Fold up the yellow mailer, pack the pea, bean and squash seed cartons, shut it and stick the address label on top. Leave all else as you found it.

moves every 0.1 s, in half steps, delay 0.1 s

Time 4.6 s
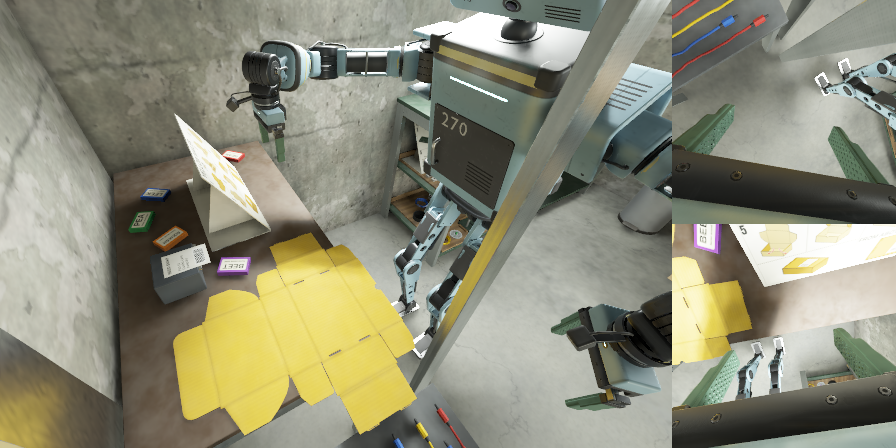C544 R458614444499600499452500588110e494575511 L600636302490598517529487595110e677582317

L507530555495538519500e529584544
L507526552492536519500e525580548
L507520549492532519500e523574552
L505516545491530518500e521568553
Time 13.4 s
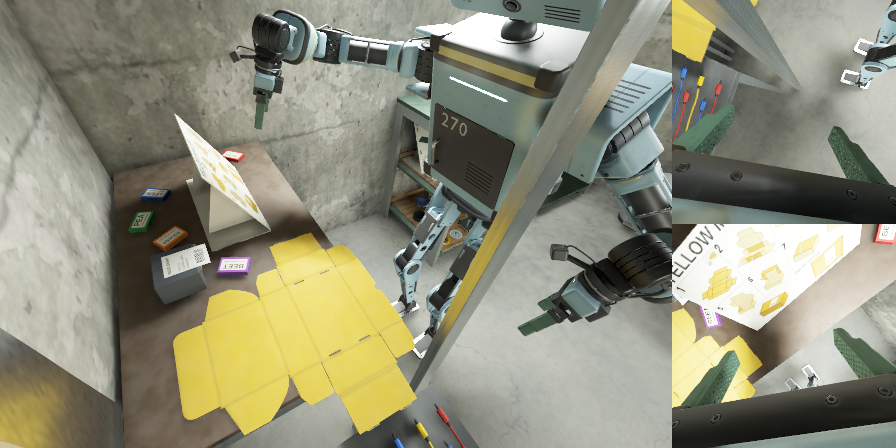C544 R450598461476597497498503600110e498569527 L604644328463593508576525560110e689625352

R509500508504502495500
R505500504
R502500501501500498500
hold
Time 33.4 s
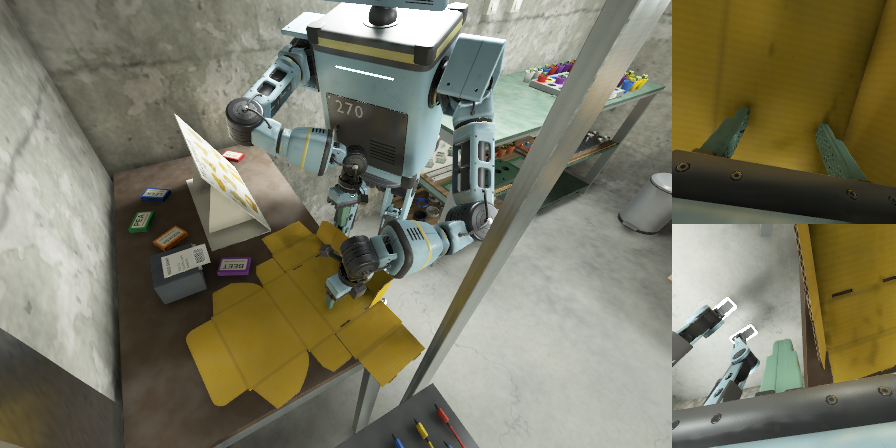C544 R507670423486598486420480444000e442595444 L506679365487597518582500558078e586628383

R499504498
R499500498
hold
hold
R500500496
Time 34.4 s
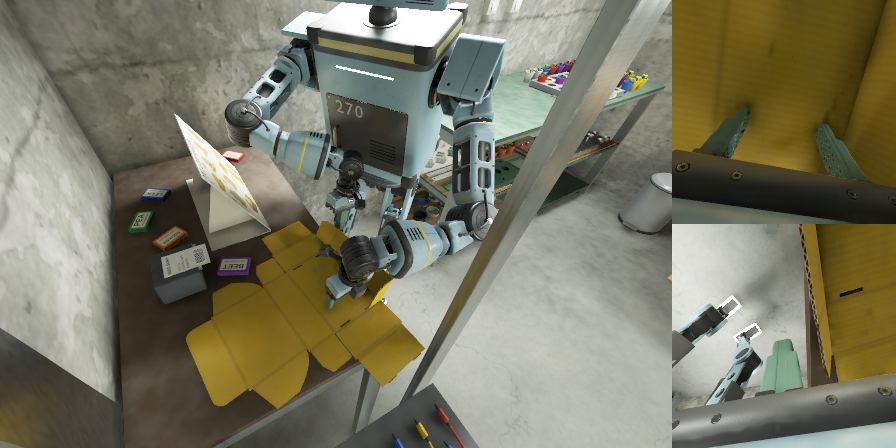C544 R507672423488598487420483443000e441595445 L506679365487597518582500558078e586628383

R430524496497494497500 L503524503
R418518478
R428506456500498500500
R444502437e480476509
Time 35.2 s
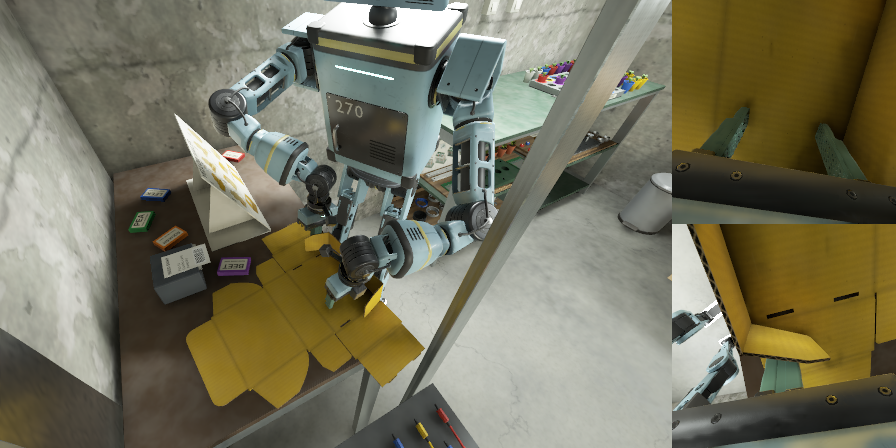C544 R487675407490598486421484441000e431591450 L506679365487598518582500558078e586628383

R544502452504500494500
R548502470504500494500
R548500485506500493500
R540500496505500491500
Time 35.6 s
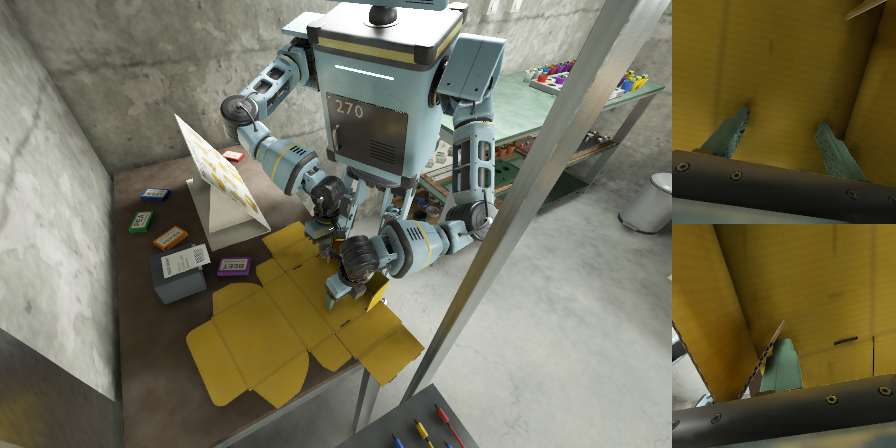C544 R495675396494599489421489440000e440593445 L506679365487597518582500558078e586628383

R526500499505500491500
R488498479501500497500
R453494458495500502500e487486501
R427494454494506505500e475482507
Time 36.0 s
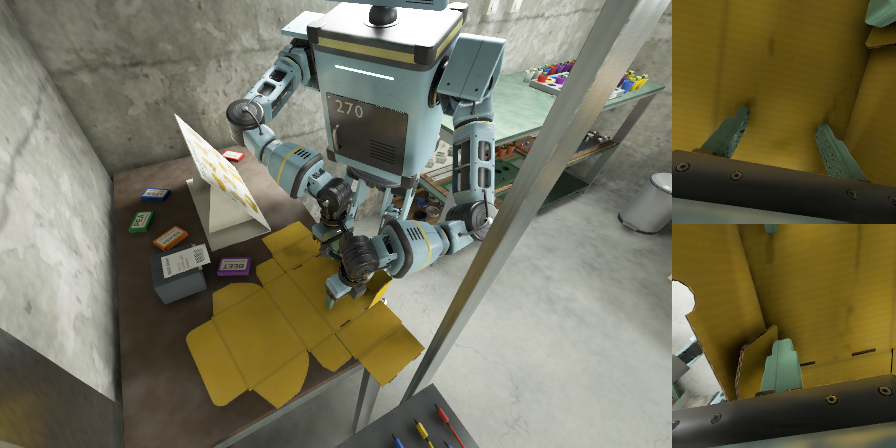C544 R499674394498600492420494440000e443595444 L506679365487597518582500558078e586628383

R416494468495512504500e465486515
R407494489496522502500e453488527
R401494509499530503500e442488537
R405500532503532503500e442490541
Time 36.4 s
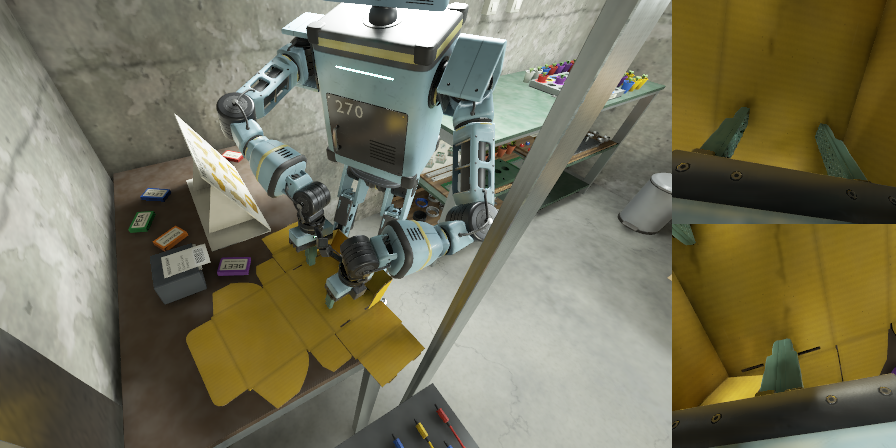C544 R482673388495599488415489448000e436591447 L506679365487597518582500558078e586628383

R408502545506532504500e443492545
R408502545506532504500e449490547
R411508542507534506500e456494544
R414514519509532505500e476502526
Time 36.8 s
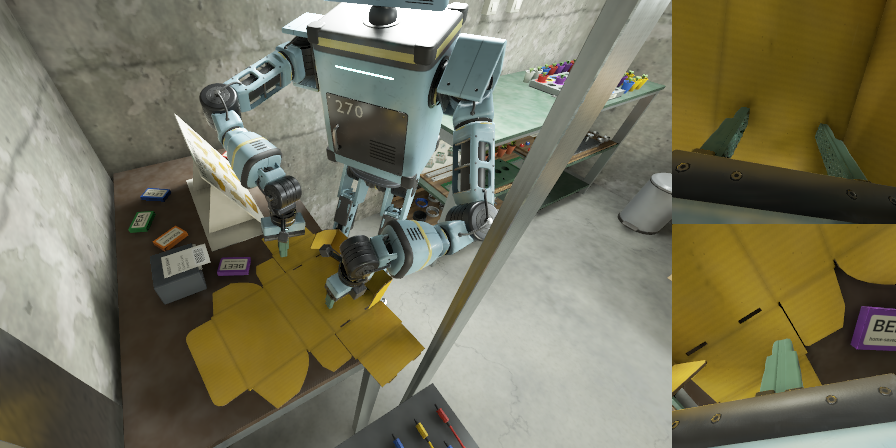C544 R461672397490599493405488470000e423589457 L506679365487597518582500558078e586628383

R424524492508526503500e496510506
R456532485505516502500
R488538488
R508524483
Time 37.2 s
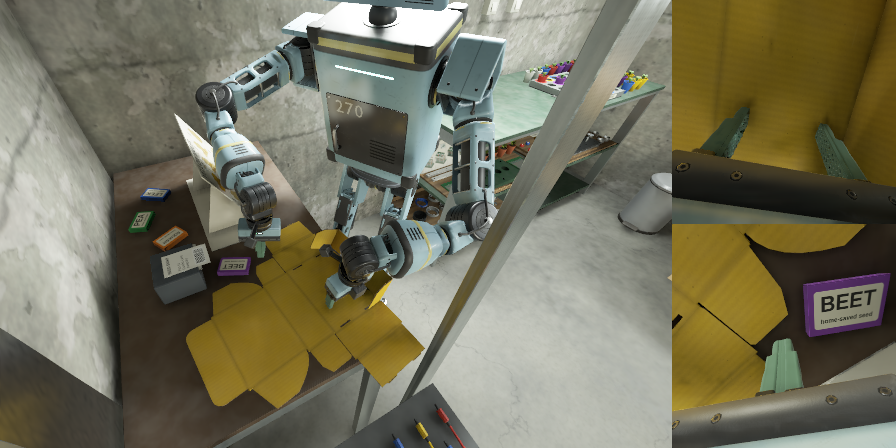C544 R446677398487599500402487488000e421591460 L506679365487598518582500558078e586628383

R514508478
R514506478
R511502484
R509498490
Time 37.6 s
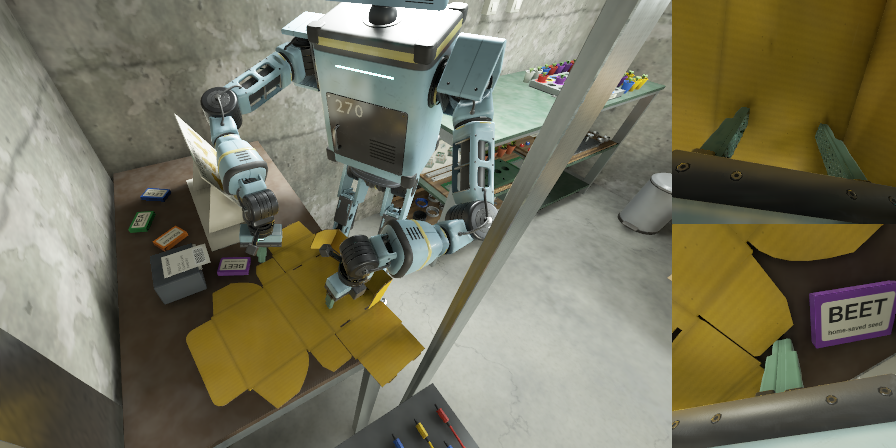C544 R447679396486599501402487488000e424593458 L506679365487598518582500558078e585628383

R507492490
R507482490
R509478490
R509484490498498501500
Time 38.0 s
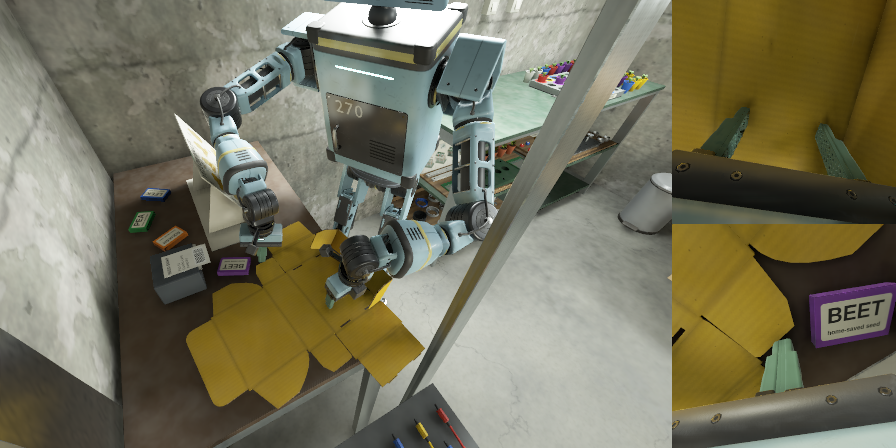C544 R447677396486599501402486488000e424592457 L506679364487598518582500558078e586628383

hold
hold
hold
R509484490497500499500
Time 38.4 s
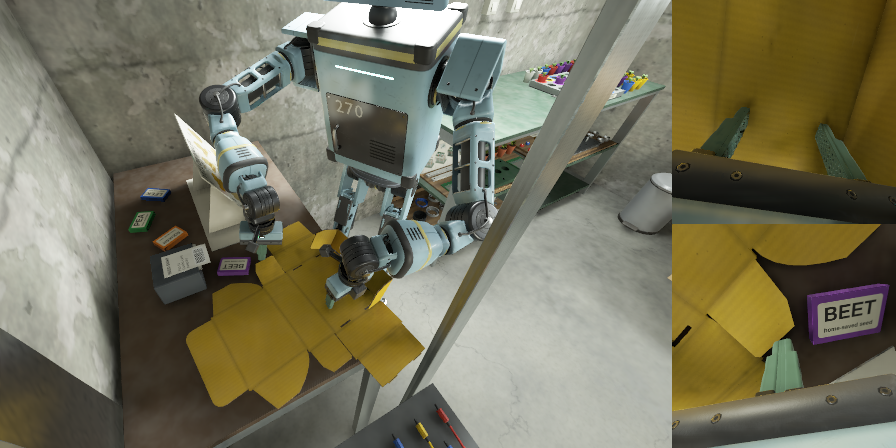C544 R448675395485599501402485488000e424591457 L506679364487598518582500558078e586628383

R513466485496500500500
R518456477
R525458467496498500500
R531464458496498502500e524478470
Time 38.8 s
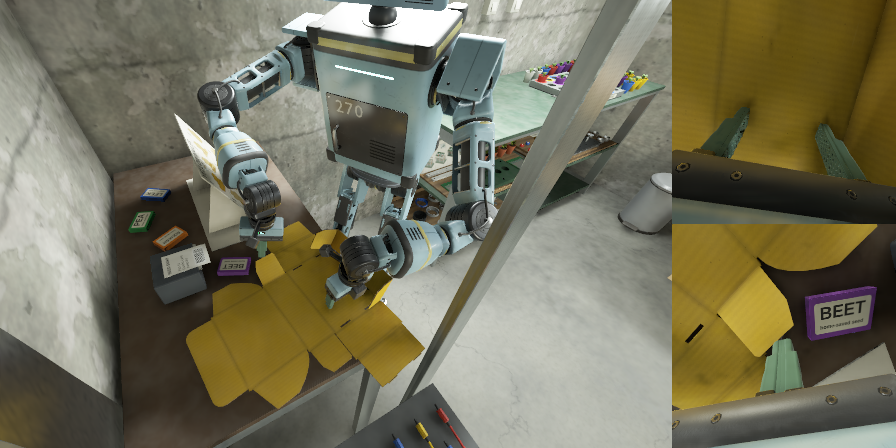C544 R449669393484599500402485489000e424588456 L506679364487598518582500558078e586628383

R537472451496498502500
R543486444495490498500
R542496442493482494500
R538506442492468492500
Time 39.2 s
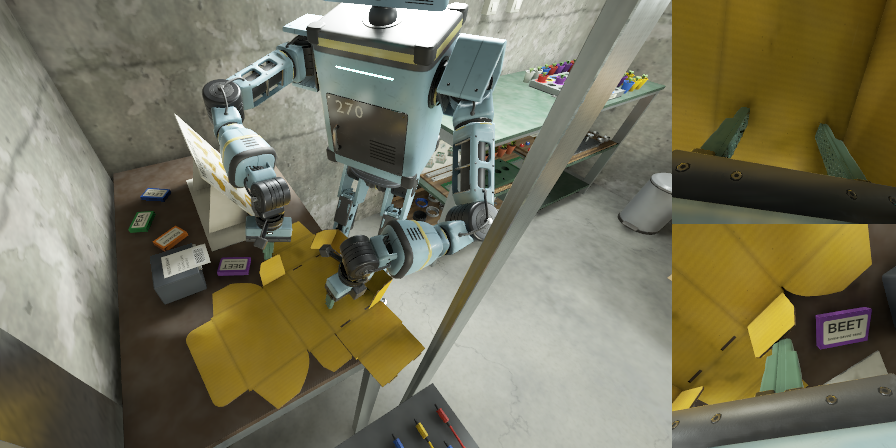C544 R456663384484599497402484486000e430585450 L506679364487598518582500558078e586628382

R535520445492456492500
R529534452492452492500
R523544459493454494500
R517548470497462497500
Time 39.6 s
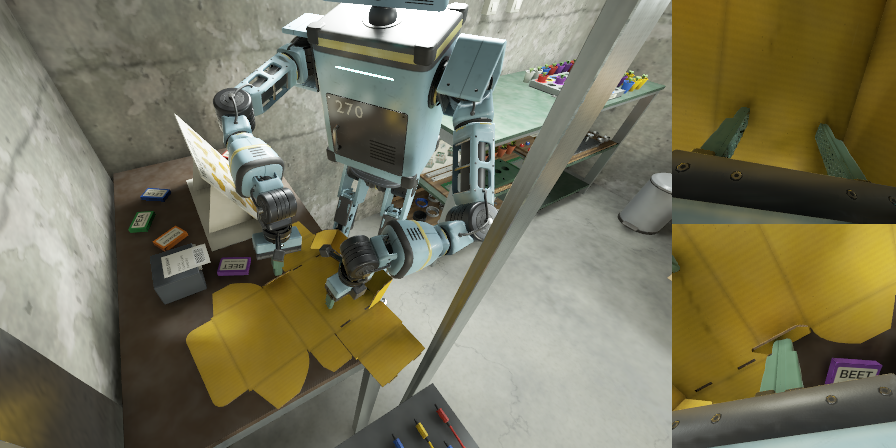C544 R464667373491599489410487459000e437589445 L506679364487598518582500558078e586628382

R516540482499472498500e526518490
R529504500498484495500
R549470516494494492500 L503520501
R562472525495498489500 L504494494499498498500
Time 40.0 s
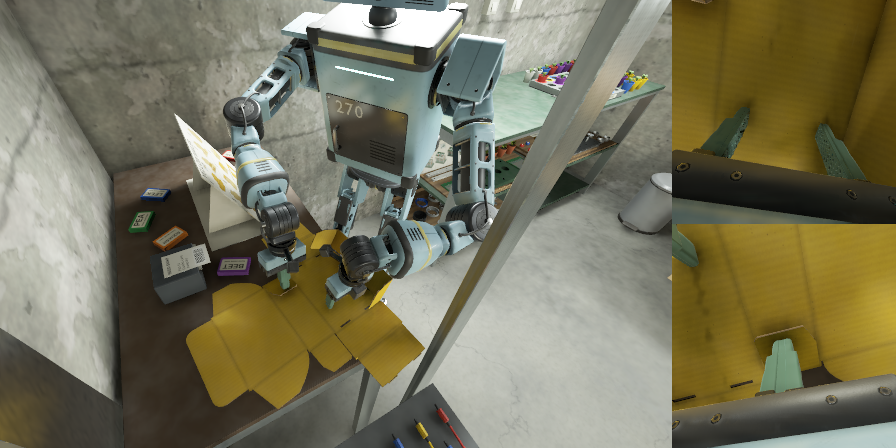C544 R469673369497599485421489440000e441593444 L506679364487597518582500558078e586628382

R573492531499500487526 L503468481496494500492
R574508533498500486500 L500462456489488500500
R569518533498500486540 L503480437482484499465
R561530530501500487539e510520502 L506496430481480497500
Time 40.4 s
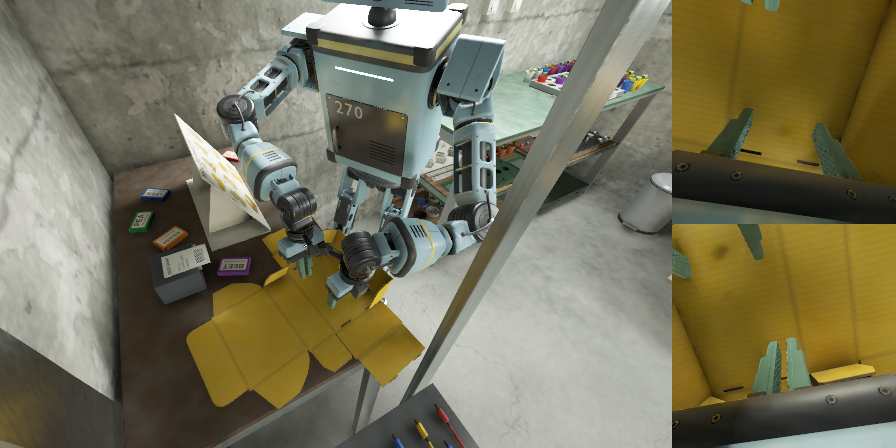C544 R484669375506598482420494440016e438593446 L507674360487598513579502561070e586626381

R553532525501500488540 L507498422481478497460
R532530514501500493533 L514500413483472497468
R511530506 L521502405487468495473
R503528501 L525504404491468495500
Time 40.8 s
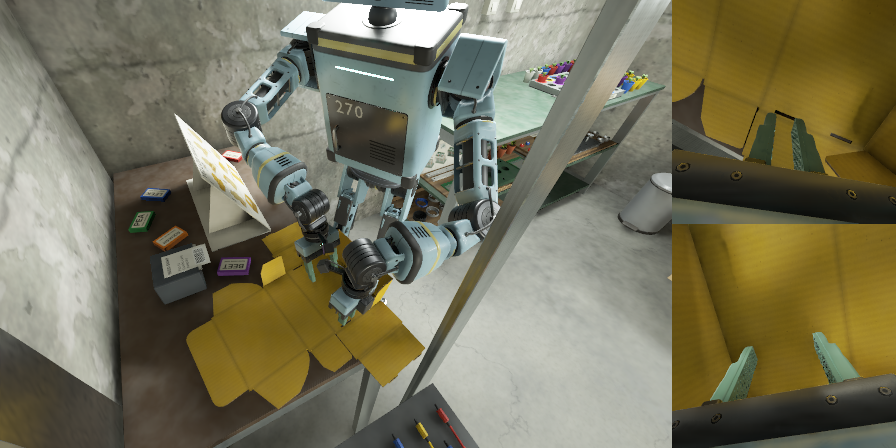C544 R494675380513597482420500440074e440597446 L508673343488599498567510573013e585622378

R500526500 L523506404494468496500
R500518500 L503510413493470494500
L478514422494472492500
L472526447495480494500
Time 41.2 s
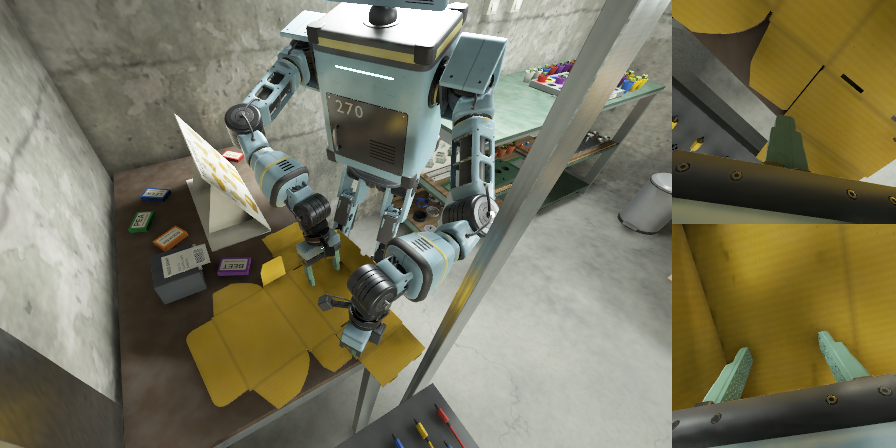C544 R495678380513597482420499440078e441599446 L512674322493599490548512587000e577617375

L481538478497490497500
L493534494
hold
hold
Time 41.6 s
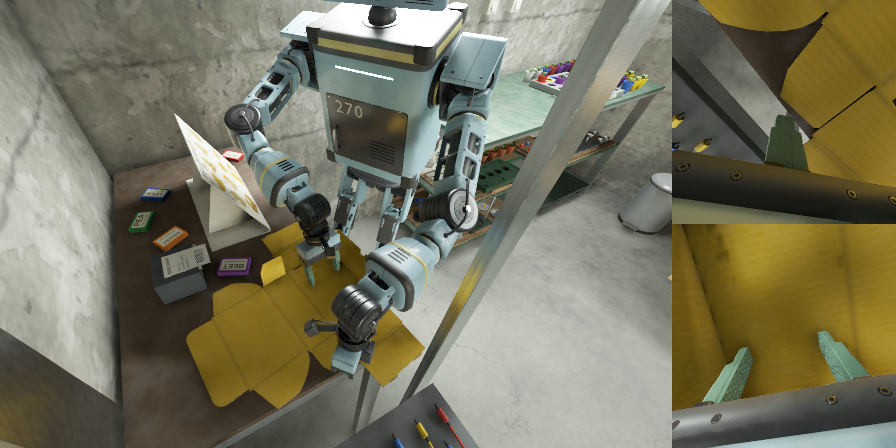C544 R495678380513597482420499440078e441599446 L508680315497599487540513591000e564613375

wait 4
L500504500
hold
hold
R499520503 L495502502500498500500
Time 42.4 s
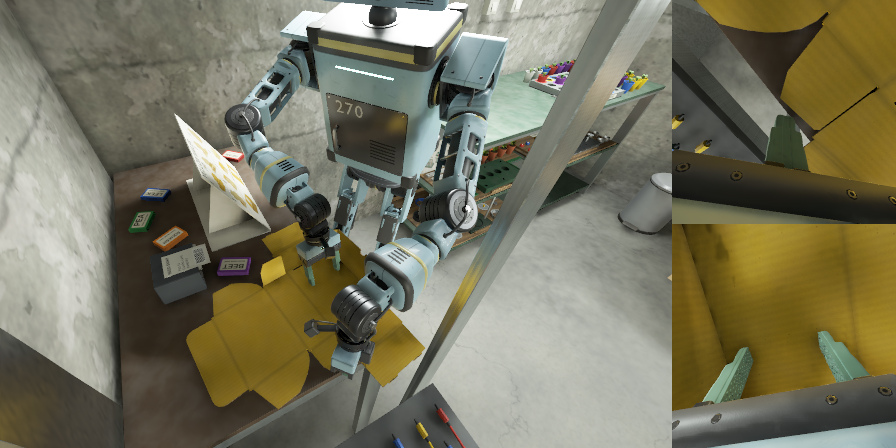C544 R495678380513597482420499440078e441599446 L508680315497599487540513591000e565614375

R498524505 L491504509
L488506512
L490506511
L491506510
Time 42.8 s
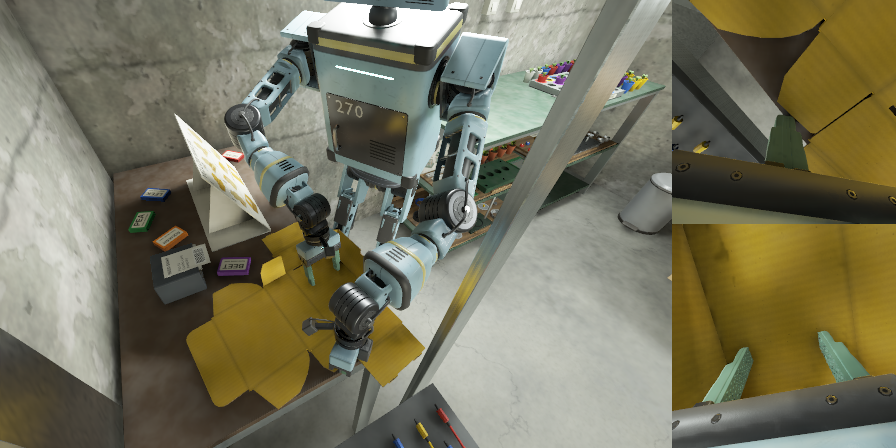C544 R495678380513597481420499440078e441599446 L507680317497599486539514591000e565614376

L492502508
R498524505 L492498508503500501500
L494492507
L492484508
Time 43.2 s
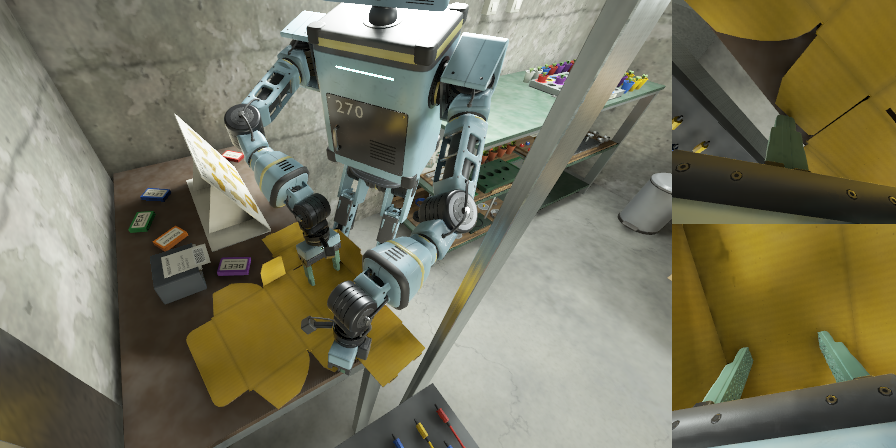C544 R495678380513597481420499440078e441599446 L507680317497599486539514591000e565615376

L491480509
L491486509
L492496508
L494500507502500504500
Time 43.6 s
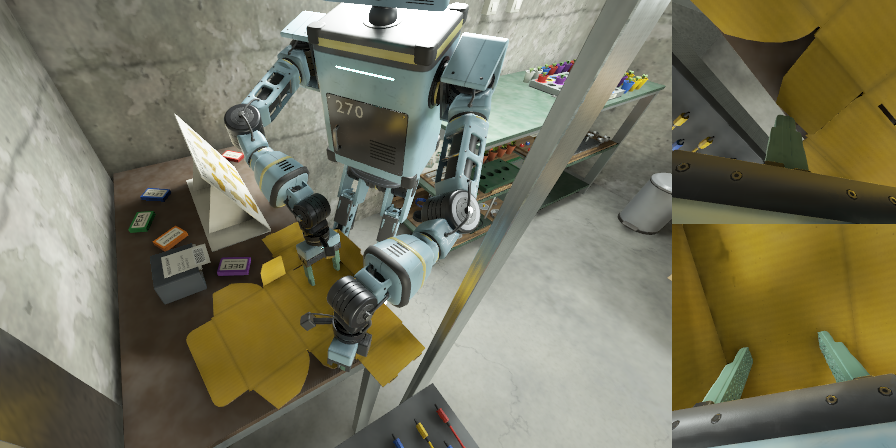C544 R495678380513597481420499440078e441599446 L506676317498599486539514591000e566614375

hold
L494502505503502501500
hold
hold
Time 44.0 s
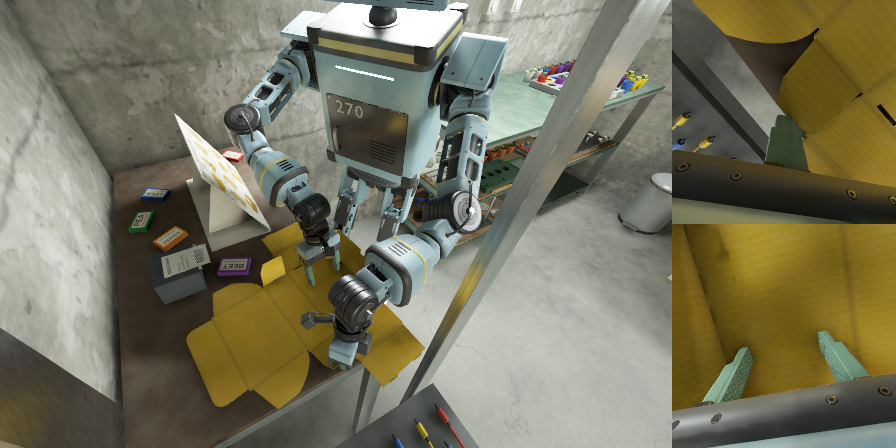C544 R495678380513597481420499440078e441599446 L506676318497599485539515591000e567614375

L490484511
L485466515502500504500
L480460524
L474462531500502504500
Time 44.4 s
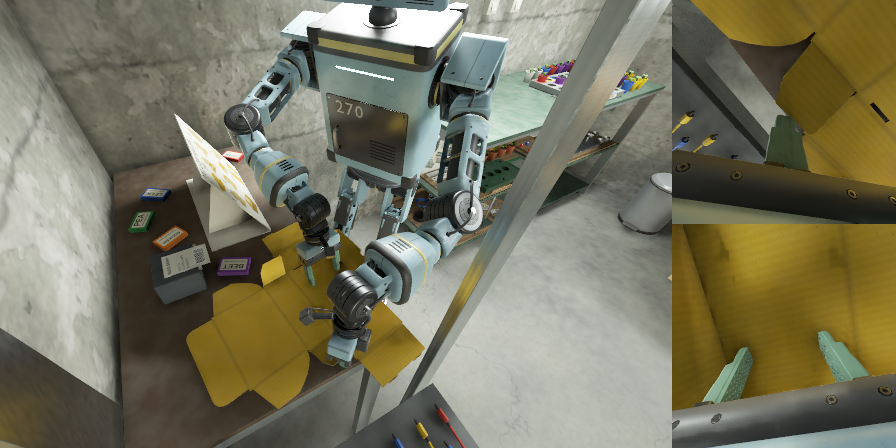C544 R495678380513597481420499440078e441599446 L506672319496599485539515591000e568614375

L467468539
L461476546502502504500
L456488553504508505500
L456498553507518506500
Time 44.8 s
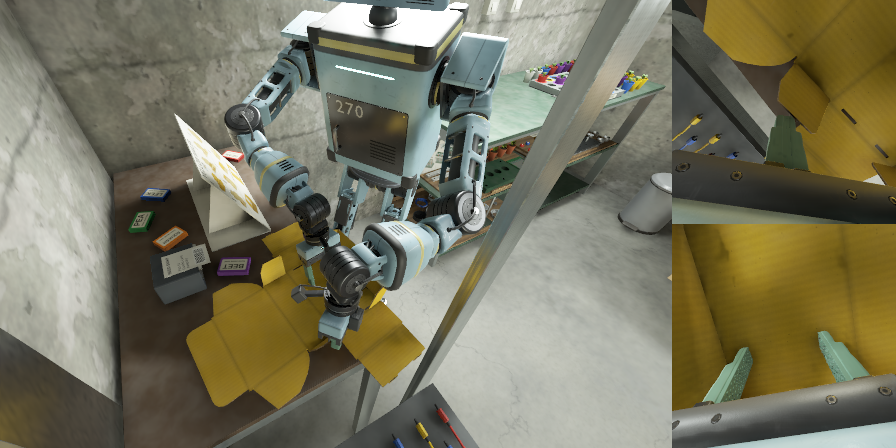C544 R495678380513597481420499440078e441599446 L500664326494599484539517591000e569615375

L457508550510532507500
L457522546511544504500
L461536539511548504500
L468542532509546505500
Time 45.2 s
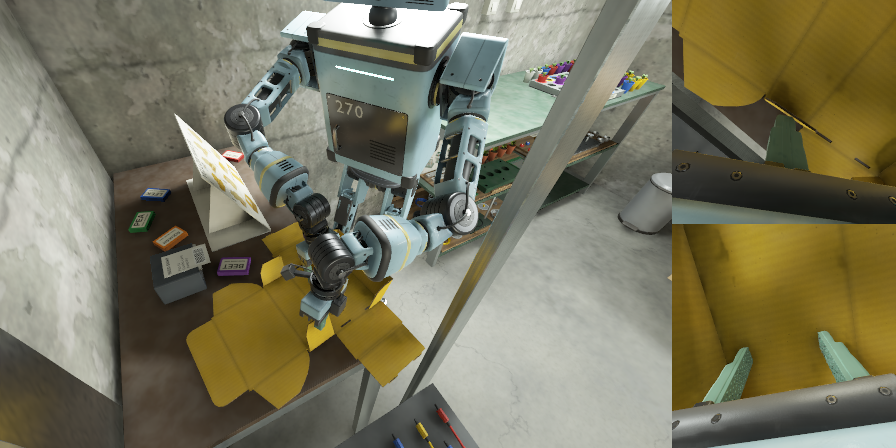C544 R495678380513597481420499440078e441599446 L491666337488599492558513581000e566617377

L477546523503538503500
L486542513500528500500
L496518506503516497500
L503492503506506495531
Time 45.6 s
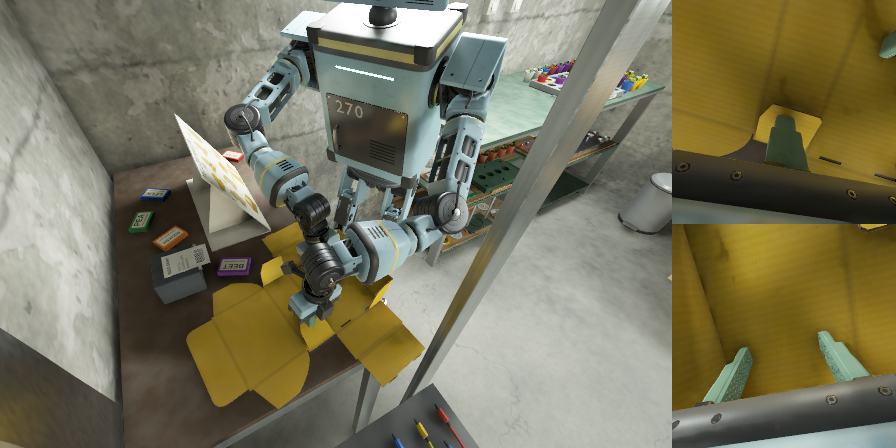C544 R495678380513597481420499440078e441599446 L486674343485599499578512561000e562618379

L507482497506500495500
L512488492506498495540
L514494487504498494540
L515500480502500495540
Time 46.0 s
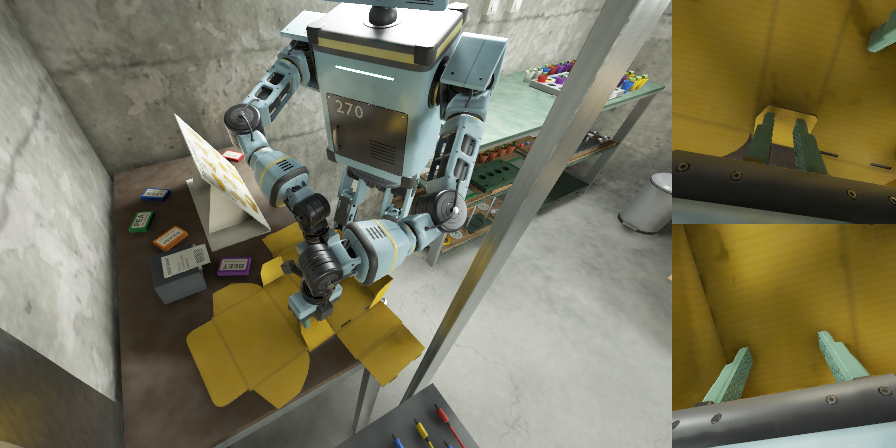C544 R495678380514597481420499440078e441599446 L487672343489599504580507560030e561616378

L522508471501500493540
L529512463501500493540
L532514459501500493526
L529514461
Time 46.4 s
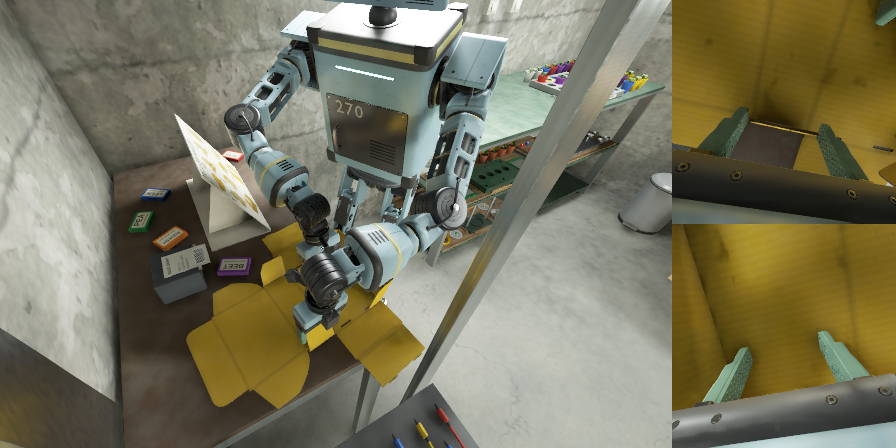C544 R495678380514597481420499440078e441599446 L492673337494600505580502560088e560613377

L517510475501500497500
hold
hold
hold
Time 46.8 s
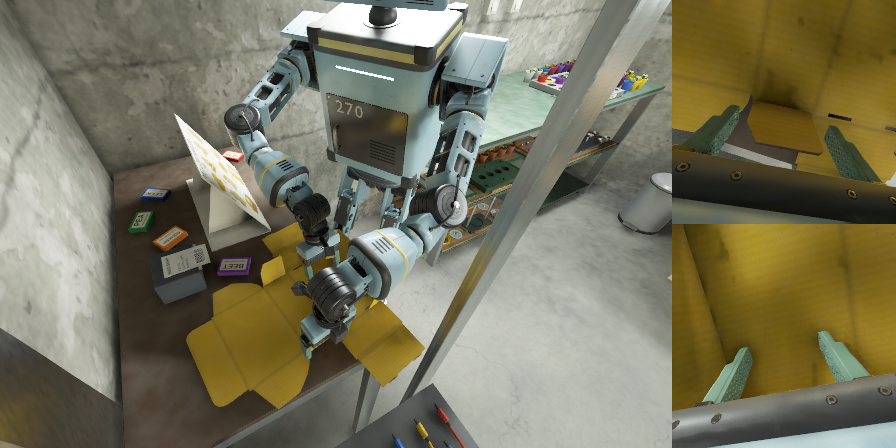C544 R495678380513597481420499440078e441599446 L496674332496600506580500560100e558611376

hold
R498532505 L511502510
R498536505 L522498519
R498538505 L525488517
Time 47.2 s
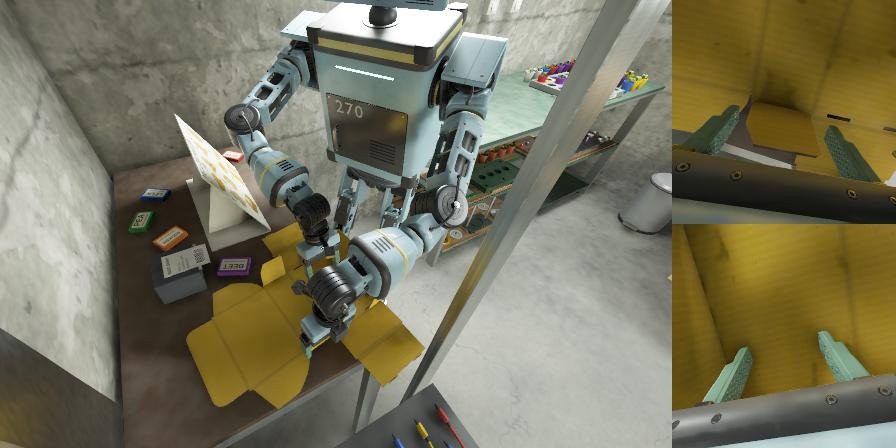C544 R495678380514597481420499440078e441599446 L497674333496600506580500560100e560612376

L524476514
L527472516503500497500
L531468521506500493500
L536468526507500490500
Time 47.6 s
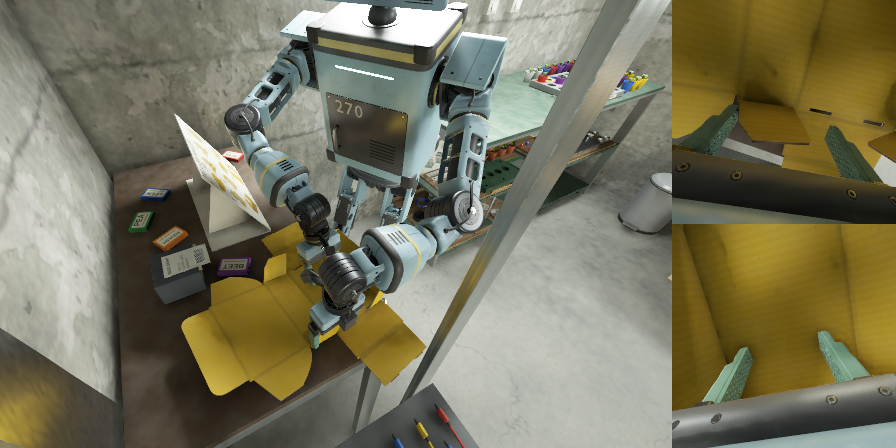C544 R495678380514597481420499439078e441599446 L501669336495600505580501560101e569615375

R495538504 L541470528509500490503
L544476531510500489500
L547480532511500486504
L543486529513500485500e525490491
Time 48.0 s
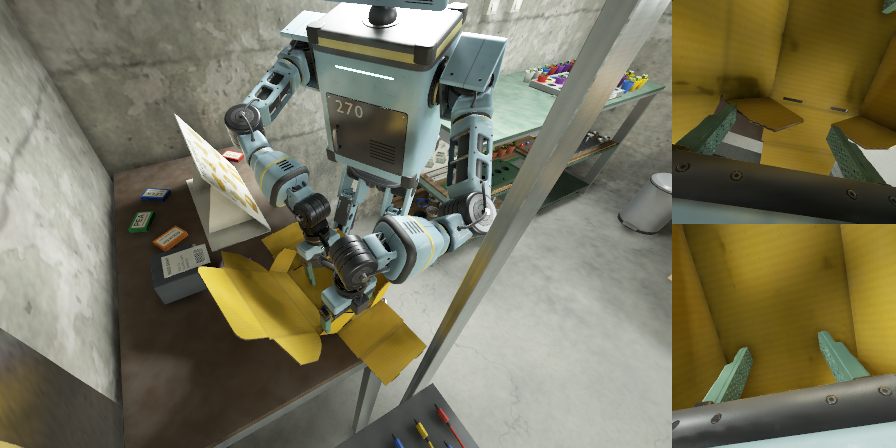C544 R495678380514597481421499439078e441599446 L509661342500600508580495560105e576615374

L537494525511500486500e527482486
L533502520504500494500e539486489
L528510518499500503500e548494494
L518516512496500506500e542500501
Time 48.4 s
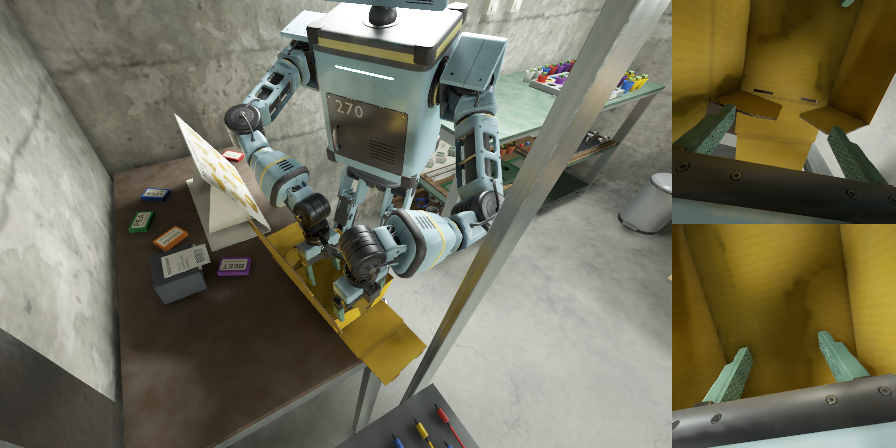C544 R495678380514597481421499439078e441599446 L517659348506599513579488560108e583613372

L508520503495500509490
L500520500496500506500
L497522503499500503483
L495526509499500503500
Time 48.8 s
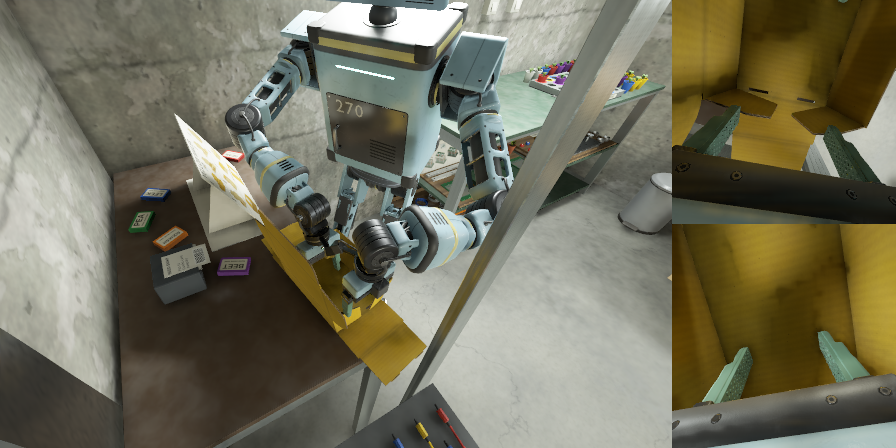C544 R495678380514597481421499439078e441599446 L519660349500600508580495560098e590613372

L492526512499500503483
L488528523
L484526529502500499495
L483530531
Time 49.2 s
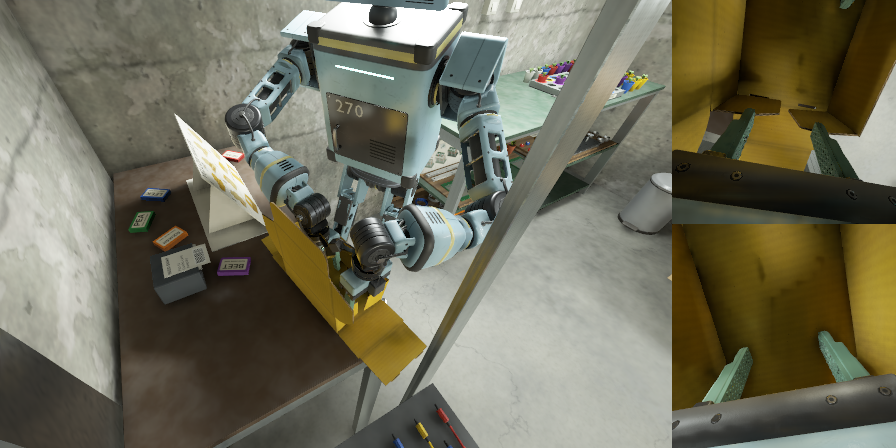C544 R495678380514597481421499439078e441599446 L516661352499600507580497560066e590614373

L484528527
L492526517
hold
hold
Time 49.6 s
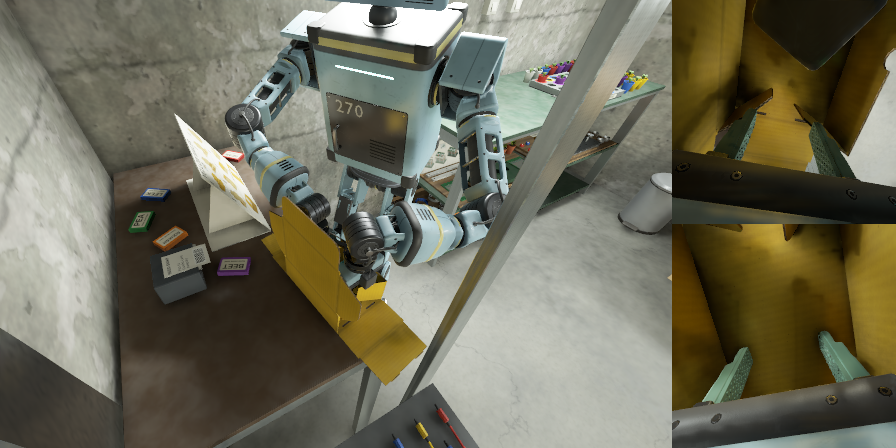C544 R495678380514597481421499439078e441599446 L513662356498600506580497560062e588616374

hold
R494502507501502502500 L502522505
R493464510501502506493 L502524505
R493430510498500514500e483446492
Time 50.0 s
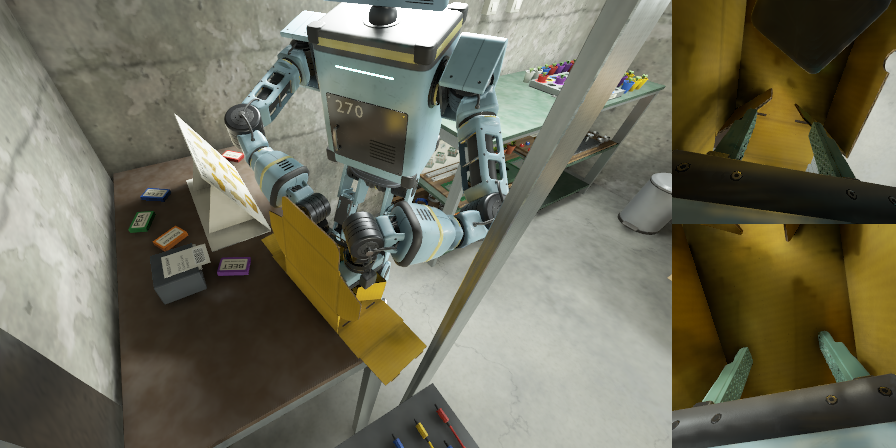C544 R495678381513597481420499439078e441599447 L513662356498600507580498560061e588617374

R496416511496500519462e490432487
R495424518495502522500e494438487
R491430524496506521460e492444492
R477448541496524515467
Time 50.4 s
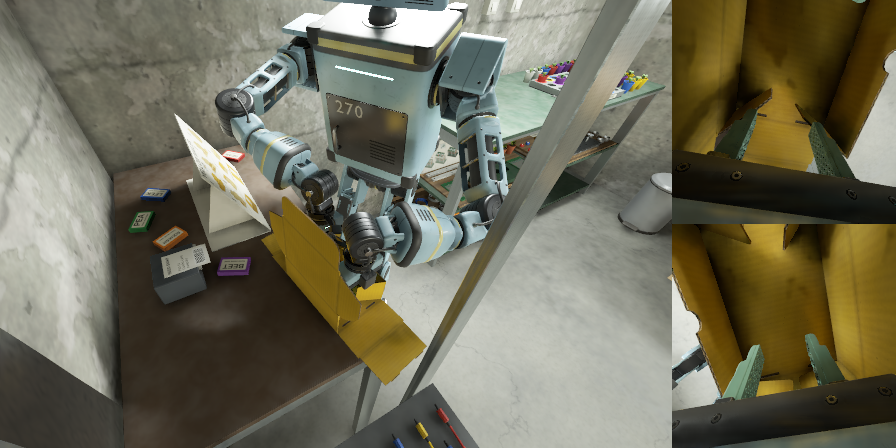C544 R493662384500598478421486440042e438587444 L513662356498600507580498560061e588617374

R464470557496542506472
R458490567497550499500
R458500567496552495500
R460504568496552495500
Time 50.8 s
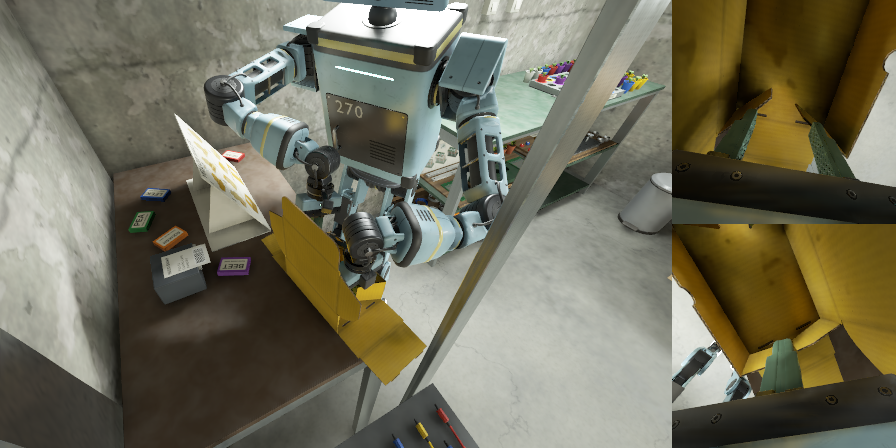C544 R487653395488596476409480464000e430581448 L513662356498600507580498560061e588617374

R459504566496552495500e459508540
R460506562498552495500e461508541
R460510557499552492500e462516543
R461516550499552492500e466522546
